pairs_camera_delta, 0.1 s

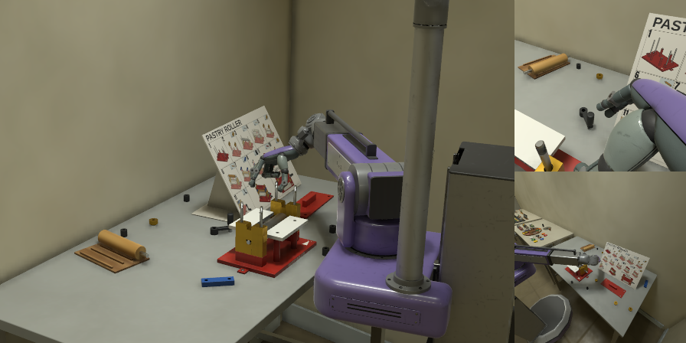R 27 39 2334, -24 95 -18, -92 -16 35, 74, tips 15 4 122, 24 92 122, 6 93 123, -9 32 79, -18 32 70. Base. Camera 1800, 1 -95 -32

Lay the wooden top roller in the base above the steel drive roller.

position x=-53 y=+7 z=+6 rotation rx=+8.0 ry=-4.8 rz=-2.7 grip=-18 thumb thumb_x=+0 thumb_y=+10 thumb_z=+0 index index_x=+0 index_y=-11 index_z=+1 middle middle_x=+0 middle_y=-11 middle_z=+0 ring ring_x=+0 ring_y=-1 ring_z=-1 little little_x=+0 little_y=+1 little_z=+1 | base forward=+0 left=+0 turn_left=+0.0
